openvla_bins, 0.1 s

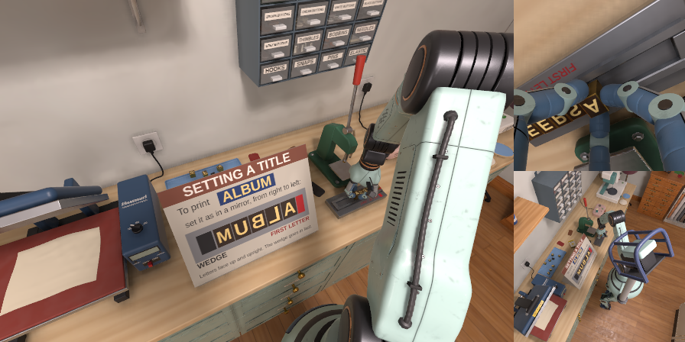R 347 79 818, 4 67 74, -80 -43 43, 15, tips 0 -19 146, 9 4 145, -16 9 146. Base. Head -25 47. Camera 1570, 0 -68 -74

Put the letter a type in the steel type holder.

129 129 129 128 128 128 1 128 128 128 128 128 128 128 128 128 128 128 128 128 128
